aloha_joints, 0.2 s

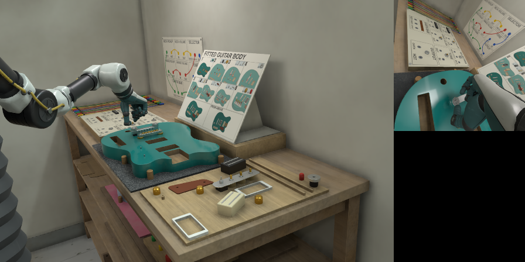R joints 35 -10 66 -8 -64 0, 635 -140 933, 0 0 -100, 100 8 0, 15, tips 17 26 107, 17 69 108, 7 44 73, -10 41 63, -22 39 57. Torso joints 457. Base. Camera -400 -835 1272, 88 38 -30, 38 -92 -7
[0.615, -0.168, 1.145, -0.135, -1.114, -0.006, 0.16, 0.017, 0.026, 0.107, 0.017, 0.069, 0.108, 0.007, 0.044, 0.073, -0.010, 0.041, 0.063, -0.022, 0.039, 0.057, 0.457, 0.000, 0.000, 0.000]

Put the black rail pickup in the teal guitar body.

[0.623, -0.170, 1.173, -0.135, -1.150, -0.009, 0.16, 0.017, 0.026, 0.106, 0.017, 0.069, 0.108, 0.007, 0.043, 0.074, -0.010, 0.041, 0.065, -0.022, 0.039, 0.058, 0.457, 0.000, 0.000, 0.000]
